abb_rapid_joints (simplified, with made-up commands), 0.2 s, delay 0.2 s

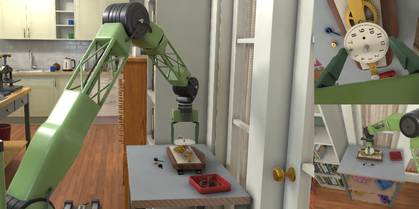R joints -7 34 95 0 51 136, 863 92 107, 0 0 -100, 77 -64 0, 98. Torso joints 535. Base. Camera -353 -889 526, 72 68 -16, 69 -72 1
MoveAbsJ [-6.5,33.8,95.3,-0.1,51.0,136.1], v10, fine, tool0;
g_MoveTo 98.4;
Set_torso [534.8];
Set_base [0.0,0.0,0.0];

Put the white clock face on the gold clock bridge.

MoveAbsJ [-6.5,34.2,95.7,-0.1,50.1,136.1], v10, fine, tool0;
g_MoveTo 88.8;
Set_base [0.0,0.1,0.0];
